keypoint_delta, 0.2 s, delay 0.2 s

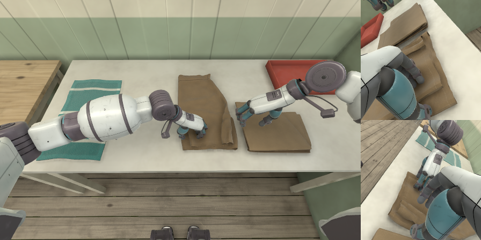R 277 541 329, 1 100 0, -100 1 9, 49, tips 21 23 153, 30 93 155, 6 93 154. L 48 683 344, -2 100 0, -99 -2 -15, 50, tips 21 -23 153, 30 -93 154, 6 -93 154. Base. Head 0 58. Camera 707, 0 85 53, 100 0 0

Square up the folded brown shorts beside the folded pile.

R500500500505499500496499501t500500500i500500500m500500500 L501499500505501501495501499t500495500i500502500m500502501 B500500500 E500499
